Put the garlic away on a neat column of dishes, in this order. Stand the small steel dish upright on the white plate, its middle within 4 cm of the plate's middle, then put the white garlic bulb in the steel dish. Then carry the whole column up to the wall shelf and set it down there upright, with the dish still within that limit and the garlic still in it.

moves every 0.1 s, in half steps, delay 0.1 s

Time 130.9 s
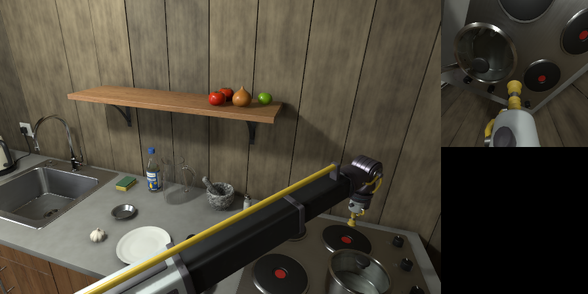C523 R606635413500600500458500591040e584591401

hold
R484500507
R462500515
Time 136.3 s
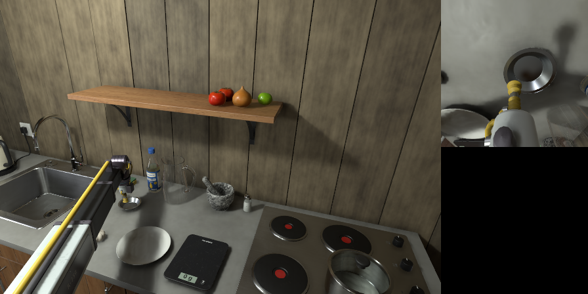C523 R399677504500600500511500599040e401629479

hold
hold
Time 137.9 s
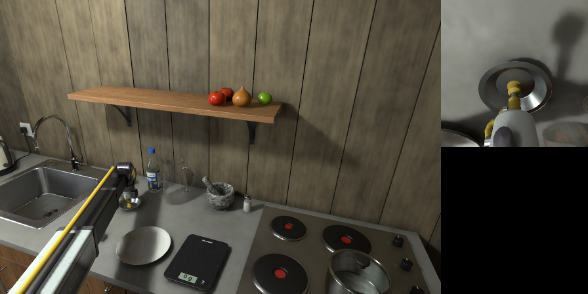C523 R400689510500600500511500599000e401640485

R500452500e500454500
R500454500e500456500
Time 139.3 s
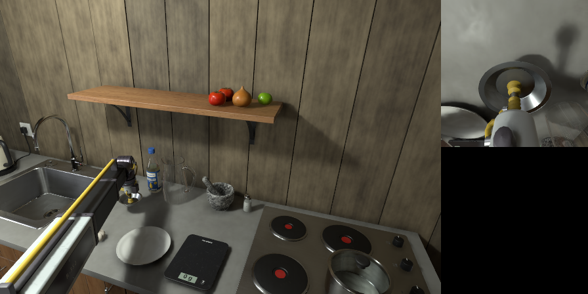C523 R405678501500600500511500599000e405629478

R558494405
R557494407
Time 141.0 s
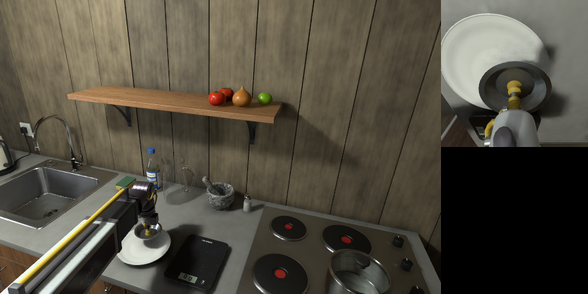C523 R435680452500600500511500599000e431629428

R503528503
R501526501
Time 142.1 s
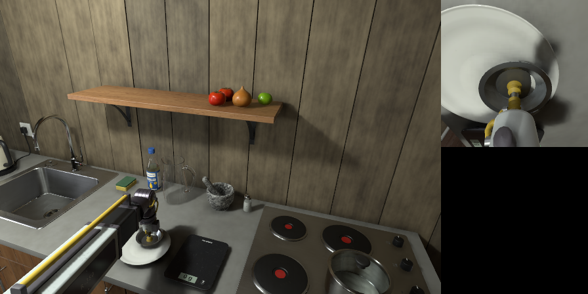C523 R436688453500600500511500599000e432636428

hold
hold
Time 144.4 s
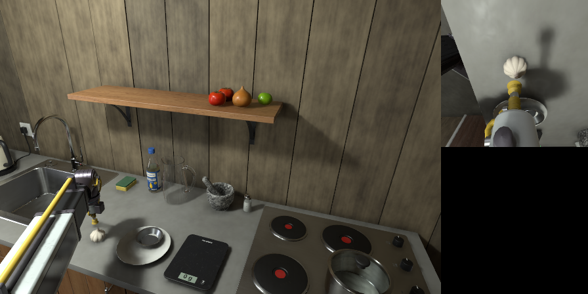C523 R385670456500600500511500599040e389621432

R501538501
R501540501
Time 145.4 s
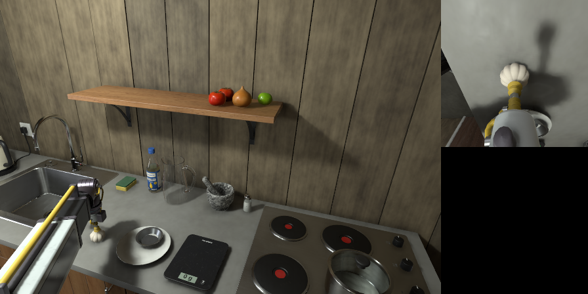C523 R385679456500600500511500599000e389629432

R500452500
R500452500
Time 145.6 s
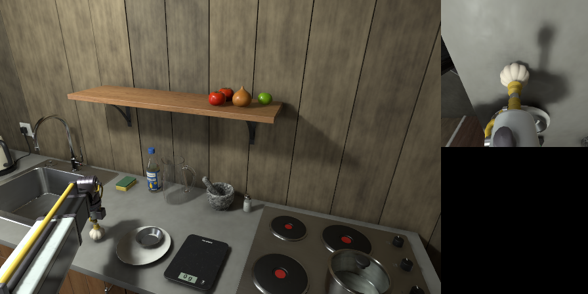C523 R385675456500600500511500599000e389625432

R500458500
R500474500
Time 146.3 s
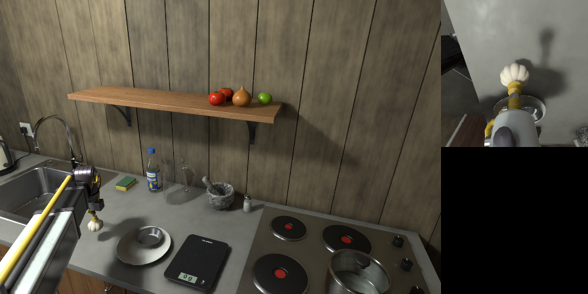C523 R385667456500600500511500599000e389618432

R578498490
R595498490
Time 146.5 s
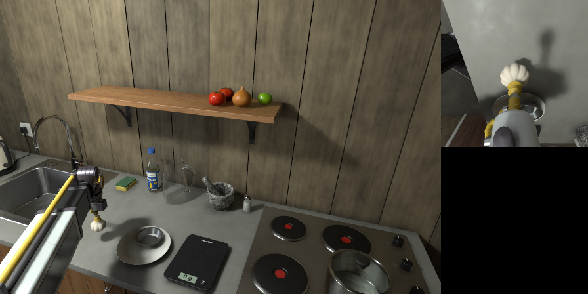C523 R389667456500600500511500599000e393618431

R605496489
R605496489
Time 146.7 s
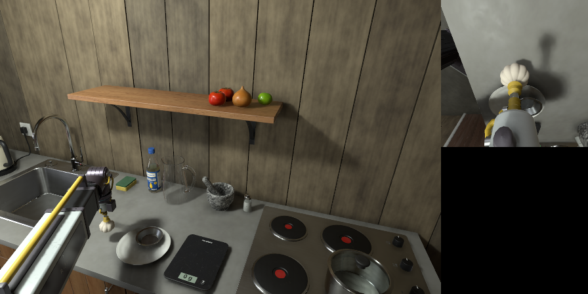C523 R399667455500600500511500599000e401618430

R606496488
R606496488
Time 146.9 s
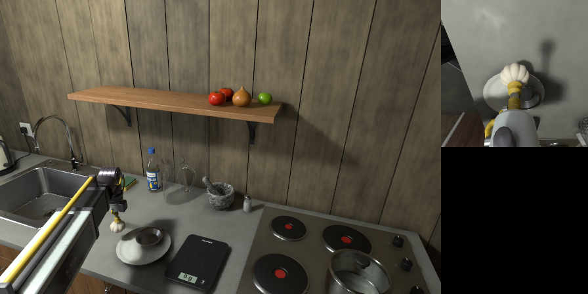C523 R410666454500600500511500599000e410618429

R602498489
R592502490
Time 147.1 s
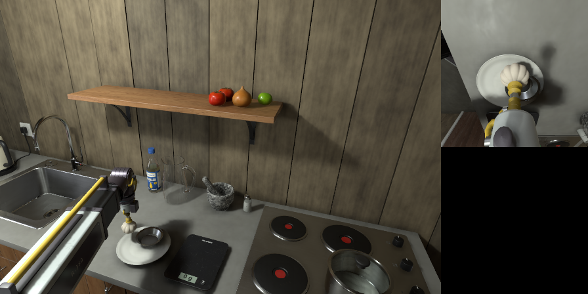C523 R421666453500600500511500599000e419617428

R569518493
R541534496
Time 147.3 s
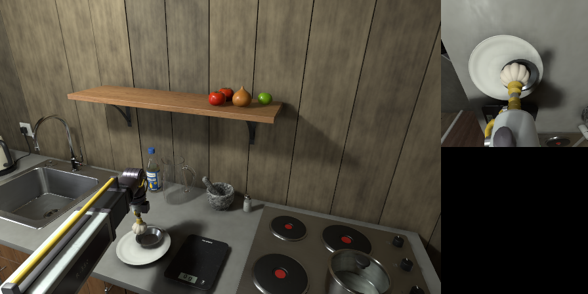C523 R431666452500600500511500599000e427618427

R517544497
R506542500
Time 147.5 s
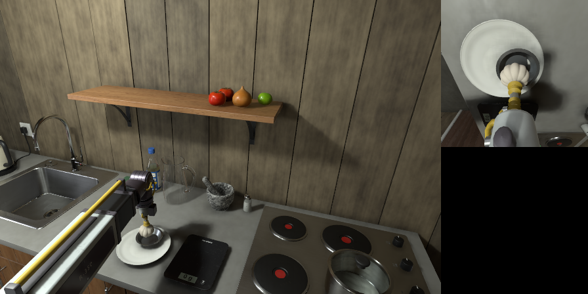C523 R435669451500600500511500599000e431620427

R501534499
R500526500
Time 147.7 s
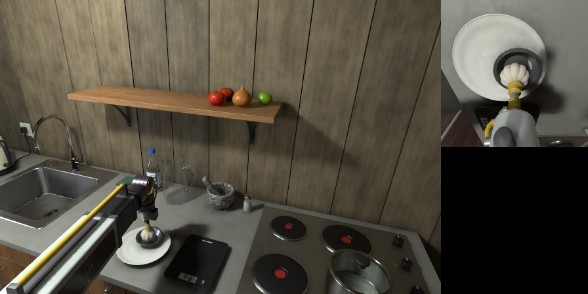C523 R436674451500600500511500599000e432624427

hold
R500504500
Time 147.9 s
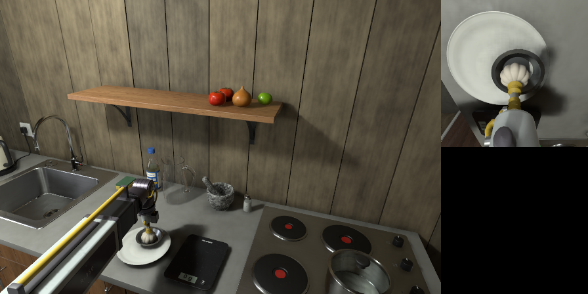C523 R436677451500600500511500599000e432627426

hold
hold
R500502500500500500530
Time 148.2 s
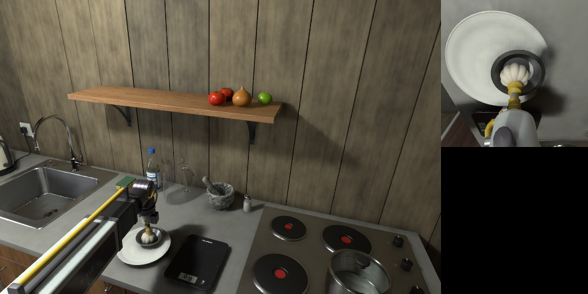C523 R436677451500600500511500599000e432627427

hold
hold
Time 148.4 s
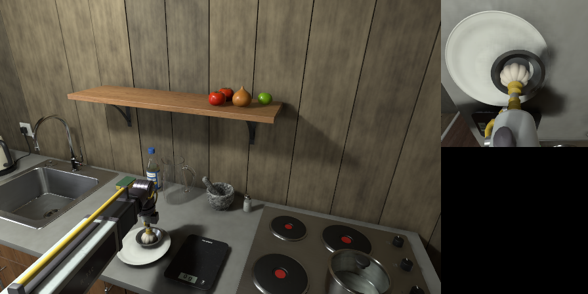C523 R436677451500600500511500599000e432627426

hold
hold
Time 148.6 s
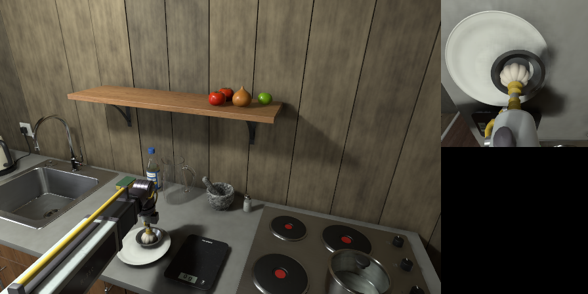C523 R436677451500600500511500599040e432627426

hold
R500490500
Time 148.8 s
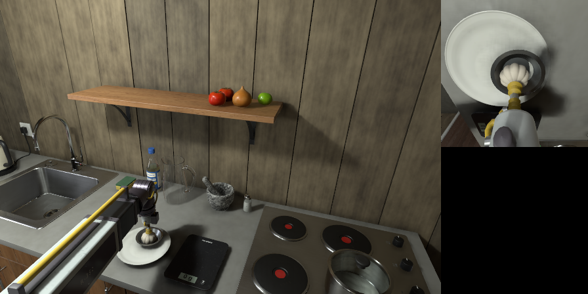C523 R436677451500600500511500599040e432627426

R500472500
R493462487
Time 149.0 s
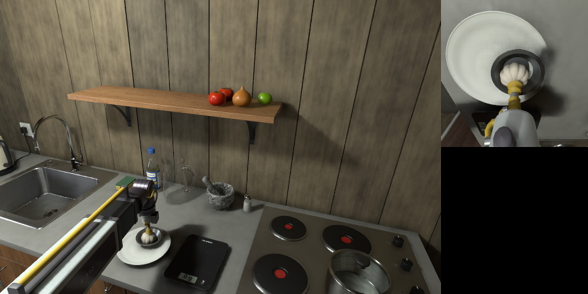C523 R436676451500600500511500599040e432626427

R485466465
R476484445
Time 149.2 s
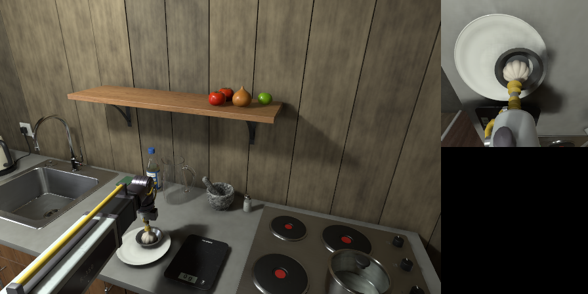C523 R435672449500600500511500599040e431623426

R471504433
R475526443
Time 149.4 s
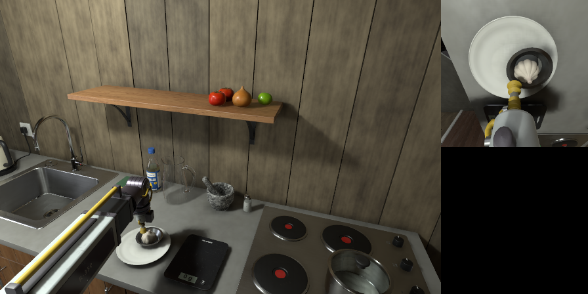C523 R433671443500600500511500599040e429621420

R486544463
R494542486
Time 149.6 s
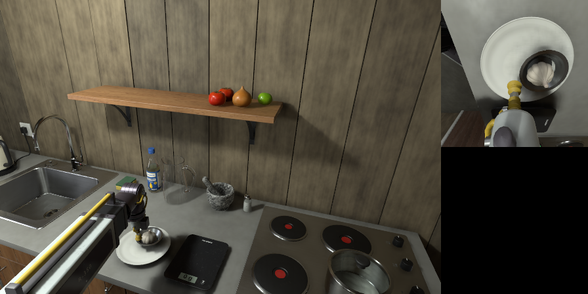C523 R430674437500600500511500599040e427623414

R499524496
R500506500
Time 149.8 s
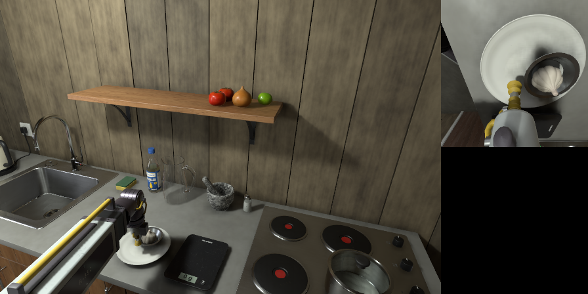C523 R430678436500600500511500599040e426627412

hold
hold
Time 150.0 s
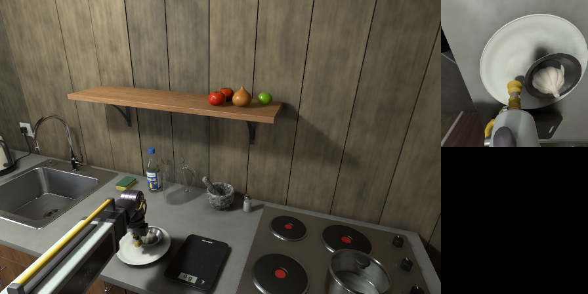C523 R430679436500600500511500599040e426628412

R500514500500500500460
R501530501
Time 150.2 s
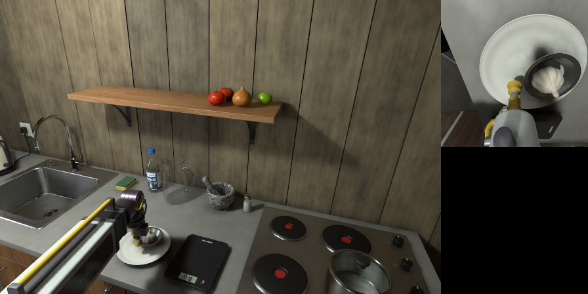C523 R430679436500600500511500599040e426628412

R501534504
R501528507
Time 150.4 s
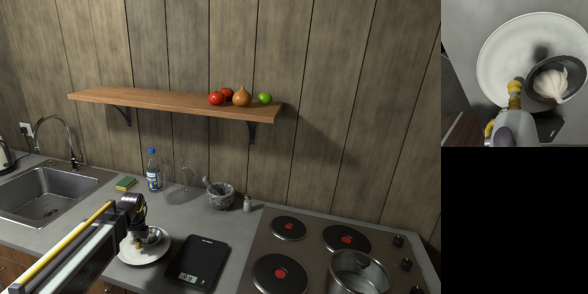C523 R430682437500600500511500599000e426630412

R503524508
R506522511
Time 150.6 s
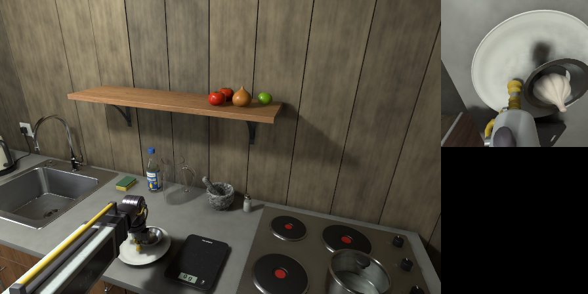C523 R430685437500600500511500599000e426633413

R504520507
R501518504
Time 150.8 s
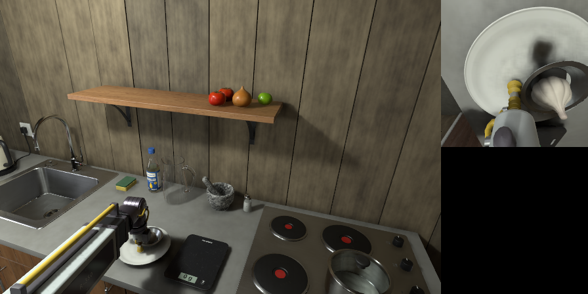C523 R431687439500600500511500599000e427635414

R500512500
hold
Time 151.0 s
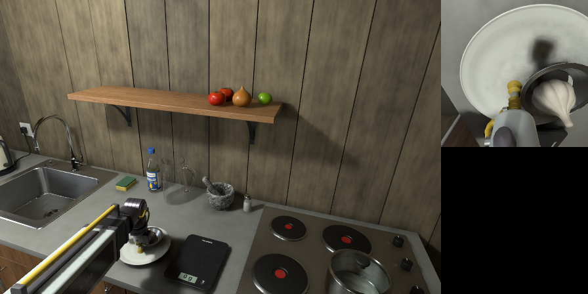C523 R431689439500600500511500599000e427636415

hold
R500504500
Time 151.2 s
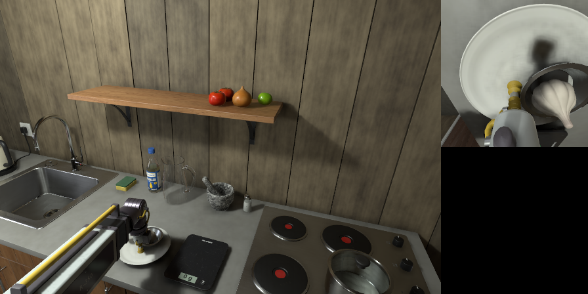C523 R431689439500600500511500599000e427636415

R500498500
R500488500
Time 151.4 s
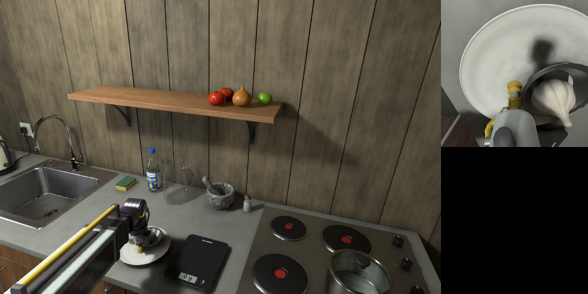C523 R431689439500600500511500599000e427636415

R500478500503500500500
R500474500504500499500
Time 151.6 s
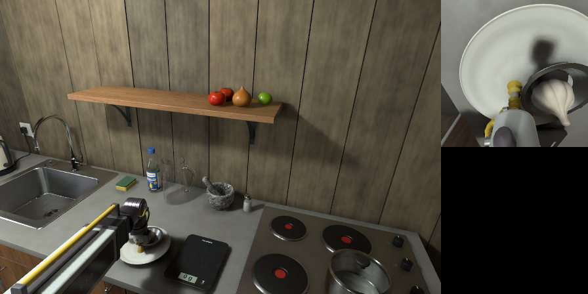C523 R431688439500600500511500599000e427636415

R500482500
R500488500
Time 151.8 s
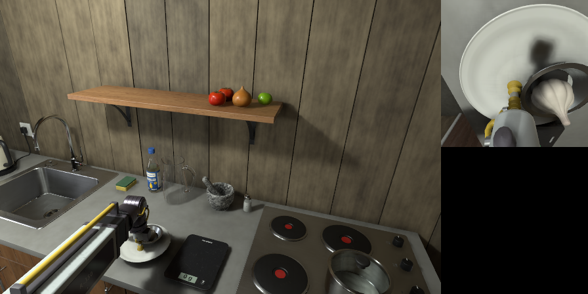C523 R431685439500600501511499599000e427634414

hold
hold
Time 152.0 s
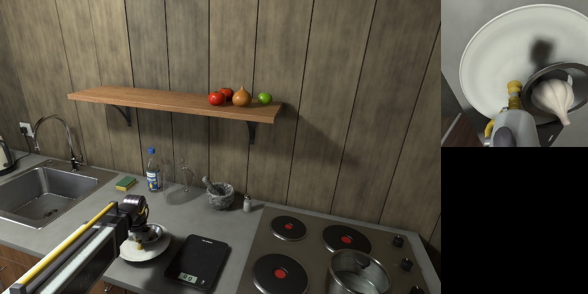C523 R431685439501600501511499599000e427633414

R500482500
R497462503503500500500
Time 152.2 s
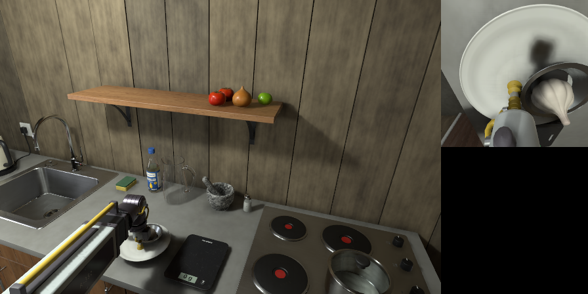C523 R431684439501600501511499599000e427633414

R489440508
R480428514
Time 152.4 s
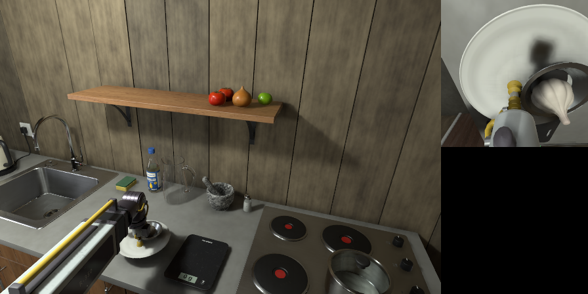C523 R430680439500600502511498599000e427630414

R467418524
R459412532
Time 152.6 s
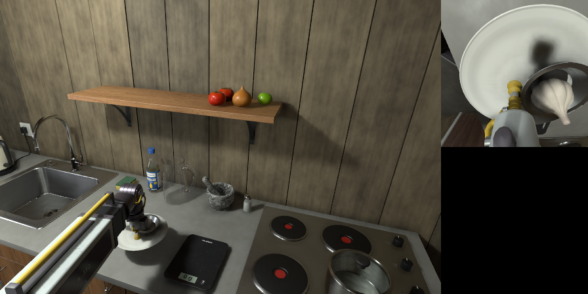C523 R428672441501600502511498599000e425624415

R455410537
R455410537
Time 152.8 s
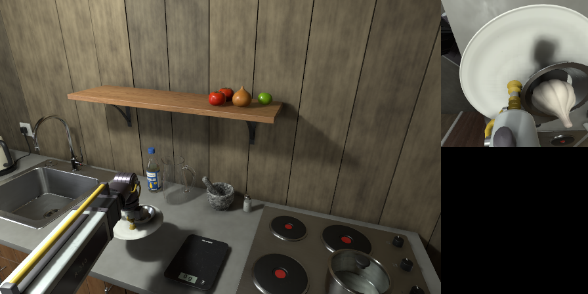C523 R423663445501600502511498599000e422617418

R453410535
R452408537
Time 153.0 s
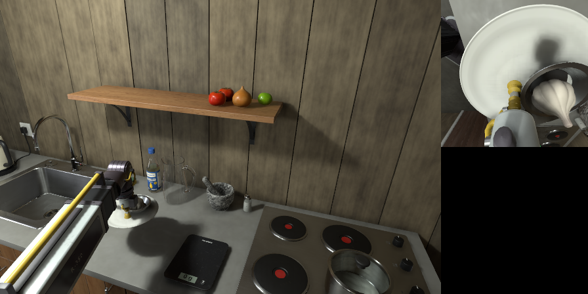C523 R419654448501600502511498599000e418609422

R455410537
R455412537
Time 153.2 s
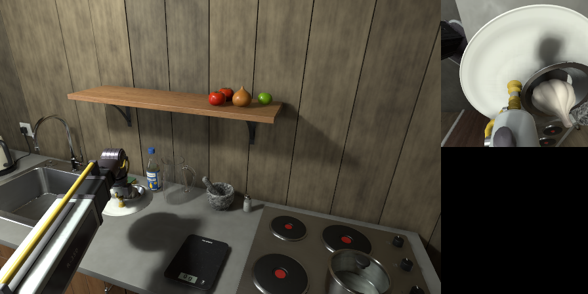C523 R413644452501600502511498599000e414601425

R455412537
R452408537
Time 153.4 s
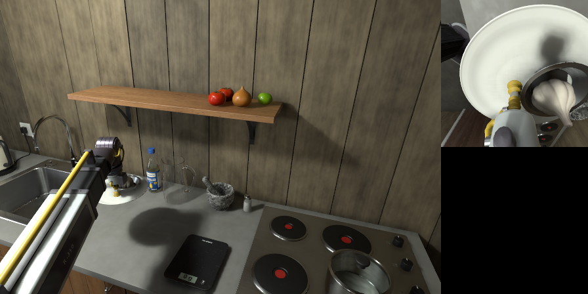C523 R409635456501600502511498599000e410594429

R453410535
R456410535
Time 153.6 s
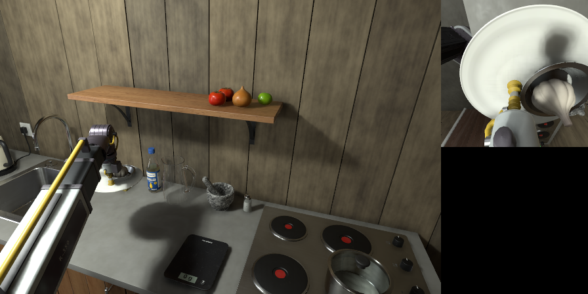C523 R404626460501600502511498599000e406586434

R455410537
R455410537
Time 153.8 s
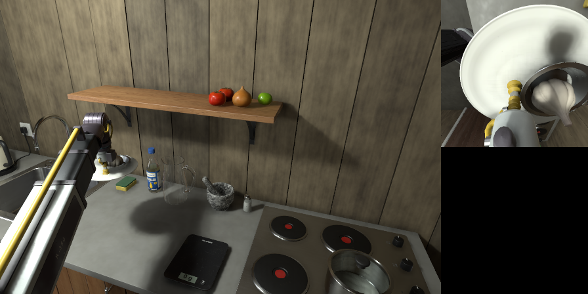C523 R399617464501600502511498599000e402578438

R452408537
R453408535
